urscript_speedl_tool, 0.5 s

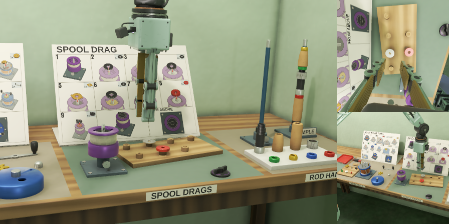R -50 274 1150, -1 100 -3, 31 -2 -95, 47. Camera 1170, 1 23 97, 100 -4 0

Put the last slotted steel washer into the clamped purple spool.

speedl(in_tool([0.027, -0.021, 0.087, 0.00, 0.00, 0.00]), a=5)
rq_move(187)
